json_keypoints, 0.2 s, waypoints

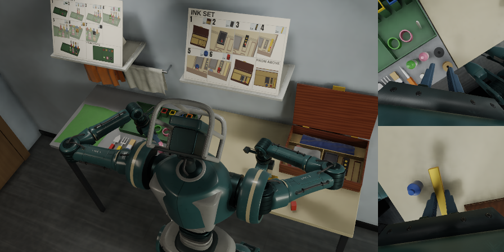R 361 -153 31, -1 0 -100, 100 -1 -1, 20. L 316 347 181, 14 -21 -97, -70 -71 5, 31. Base. Camera -568 -419 1512, 56 36 -75, 39 -91 -15
{"right": {"points": [361.4, -153.8, 150.8, 340.8, -153.0, 30.9, 380.6, -153.4, 30.7]}, "left": {"points": [299.3, 372.1, 297.3, 298.2, 328.9, 182.6, 333.8, 364.8, 179.9]}, "base": [0.0, 0.0, 0.000]}

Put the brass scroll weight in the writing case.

{"right": {"points": [362.2, -153.6, 155.8, 351.4, -152.9, 35.9, 371.9, -153.1, 35.8]}, "left": {"points": [299.8, 372.0, 296.9, 298.2, 328.8, 182.1, 333.9, 364.7, 179.3]}, "base": [0.3, -0.4, 0.001]}
